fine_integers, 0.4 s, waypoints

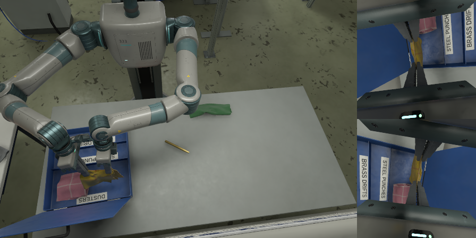R 700 -248 1108, 30 13 -95, 95 5 31, 3. L 697 -156 1108, 31 -11 -94, -95 -5 -31, 4. Base. Camera 952 81 2045, -45 8 -89, 11 99 4
70009,-24836,110820,20262,21802,4558,337,69678,-15566,110833,-21335,20609,-4661,409,0,0,0

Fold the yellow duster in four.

70014,-24259,110984,20219,21775,4489,0,69751,-14823,110906,-21355,20597,-4719,0,0,-845,-5
